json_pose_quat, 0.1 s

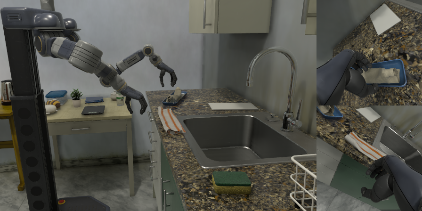R 431 -141 958, 5 9 -99, 100 -1 5, 33, tips 15 23 124, 21 71 125, 4 71 125, -13 71 122, -28 73 109. L 638 157 1024, 0 0 -100, -100 1 0, 42, tips 15 -18 125, 21 -75 125, 4 -75 126, -12 -75 121, -28 -78 109. Base. Camera 389 -1378 1334, 12 95 -27, 99 -13 -1
{"right": {"position": [0.431, -0.141, 0.958], "rotation": [0.013, -0.707, -0.705, -0.050], "gripper": 0.033, "thumb": [0.015, 0.023, 0.124], "index": [0.021, 0.071, 0.125], "middle": [0.004, 0.071, 0.125], "ring": [-0.013, 0.071, 0.122], "little": [-0.028, 0.073, 0.109]}, "left": {"position": [0.638, 0.157, 1.024], "rotation": [0.000, -0.705, 0.709, 0.000], "gripper": 0.042, "thumb": [0.015, -0.018, 0.125], "index": [0.021, -0.075, 0.125], "middle": [0.004, -0.075, 0.126], "ring": [-0.012, -0.075, 0.121], "little": [-0.028, -0.078, 0.109]}, "base": [0.000, 0.000, 0.000]}

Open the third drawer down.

{"right": {"position": [0.431, -0.141, 0.943], "little": [-0.028, 0.074, 0.109]}, "left": {"rotation": [0.000, -0.705, 0.709, -0.001], "index": [0.021, -0.076, 0.125], "middle": [0.004, -0.075, 0.125]}}
